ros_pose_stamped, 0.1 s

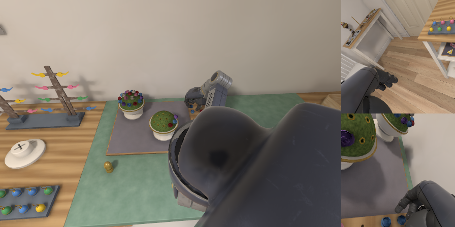R 296 -694 74, -1 -18 -98, 100 -4 0, 17, tips 15 24 124, 15 69 126, 6 44 74, -10 40 66, -22 40 59. L 422 442 294, 0 0 -100, -100 0 0, 96, tips 15 12 123, 21 -106 124, 4 -106 125, -13 -107 122, -28 -104 102. Base. Head -60 43. Camera 73 -72 638, 36 -63 -68, -87 -50 0
right_pose: {position: {x: 0.2960, y: -0.6944, z: 0.0738}, orientation: {x: 0.718, y: 0.690, z: -0.064, w: 0.061}}
right_gripper: {position: 0.0169}
right_thumb: {thumb_x: 0.0148, thumb_y: 0.0244, thumb_z: 0.1240}
right_index: {index_x: 0.0152, index_y: 0.0690, index_z: 0.1256}
right_middle: {middle_x: 0.0059, middle_y: 0.0436, middle_z: 0.0742}
right_ring: {ring_x: -0.0096, ring_y: 0.0404, ring_z: 0.0656}
right_little: {little_x: -0.0216, little_y: 0.0395, little_z: 0.0593}
left_pose: {position: {x: 0.4220, y: 0.4423, z: 0.2944}, orientation: {x: 0.707, y: -0.707, z: 0.000, w: 0.001}}
left_gripper: {position: 0.0960}
left_thumb: {thumb_x: 0.0151, thumb_y: 0.0120, thumb_z: 0.1231}
left_index: {index_x: 0.0211, index_y: -0.1057, index_z: 0.1242}
left_middle: {middle_x: 0.0040, middle_y: -0.1062, middle_z: 0.1253}
left_ring: {ring_x: -0.0125, ring_y: -0.1069, ring_z: 0.1215}
left_little: {little_x: -0.0281, little_y: -0.1044, little_z: 0.1022}
base: {forward: 0.0000, left: 0.0000, turn_left: 0.000}
head: {pan: -1.051, tilt: 0.751}

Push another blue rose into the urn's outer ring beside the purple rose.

right_pose: {position: {x: 0.2955, y: -0.6942, z: 0.0672}, orientation: {x: 0.719, y: 0.690, z: -0.063, w: 0.061}}
right_gripper: {position: 0.0167}
right_thumb: {thumb_x: 0.0148, thumb_y: 0.0242, thumb_z: 0.1240}
right_index: {index_x: 0.0145, index_y: 0.0690, index_z: 0.1256}
right_middle: {middle_x: 0.0057, middle_y: 0.0435, middle_z: 0.0742}
right_ring: {ring_x: -0.0096, ring_y: 0.0404, ring_z: 0.0653}
right_little: {little_x: -0.0215, little_y: 0.0395, little_z: 0.0594}
left_pose: {position: {x: 0.4222, y: 0.4422, z: 0.2943}, orientation: {x: 0.707, y: -0.707, z: 0.000, w: 0.002}}
base: {forward: -0.0002, left: -0.0001, turn_left: 0.000}
head: {pan: -1.048, tilt: 0.751}
